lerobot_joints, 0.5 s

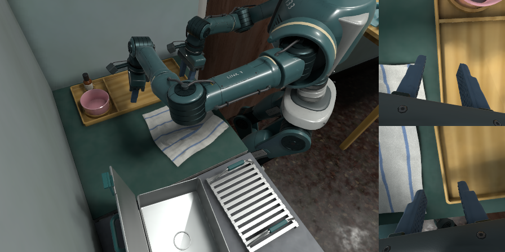R joints 52 -10 -66 84 43 -100 19, 387 155 888, 9 17 -98, 85 -53 -1, 44. L joints 81 57 -93 96 -107 76 -100, 511 327 892, 18 11 -98, 62 -79 3, 43. Torso joints 402. Base. Camera 72 859 1617, 22 -55 -80, -89 -44 6
{"right_j1.pos": 52.1, "right_j2.pos": -10.3, "right_j3.pos": -66.0, "right_j4.pos": 84.4, "right_j5.pos": 43.1, "right_j6.pos": -100.4, "right_j7.pos": 18.8, "right_grip.pos": 40, "left_j1.pos": 81.4, "left_j2.pos": 56.8, "left_j3.pos": -93.1, "left_j4.pos": 95.8, "left_j5.pos": -107.5, "left_j6.pos": 76.5, "left_j7.pos": -99.6, "left_grip.pos": 40, "t1.pos": 401.6, "forward.pos": 0.0, "left.pos": 0.0, "turn_left.pos": 0.0}

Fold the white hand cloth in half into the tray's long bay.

{"right_j1.pos": 57.5, "right_j2.pos": -11.4, "right_j3.pos": -81.4, "right_j4.pos": 92.1, "right_j5.pos": 55.0, "right_j6.pos": -102.0, "right_j7.pos": 44.1, "right_grip.pos": 40, "left_j1.pos": 78.4, "left_j2.pos": 65.6, "left_j3.pos": -93.4, "left_j4.pos": 108.0, "left_j5.pos": -102.7, "left_j6.pos": 78.7, "left_j7.pos": -85.9, "left_grip.pos": 40, "t1.pos": 401.0, "forward.pos": 0.0, "left.pos": 0.0, "turn_left.pos": 0.0}
